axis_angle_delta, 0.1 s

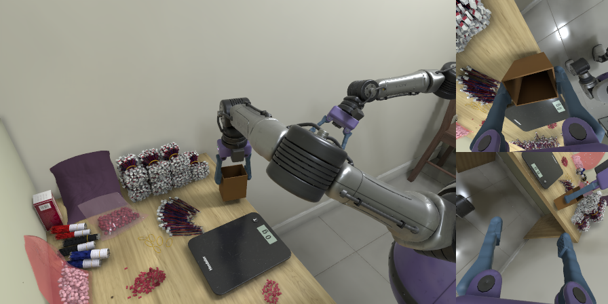R 441 164 138, -12 74 -66, 82 45 36, 100. L 498 447 91, 0 0 -100, -28 -96 0, 74. Camera -54 796 649, 70 -41 -59, -50 -87 2

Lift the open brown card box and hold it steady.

right position: 0.1 1.4 -1.1; rotation: 0.60 0.40 -0.69 8.7
left position: -0.2 -1.6 0.8; rotation: 0.21 0.40 -0.89 1.1; gripper: 7.2
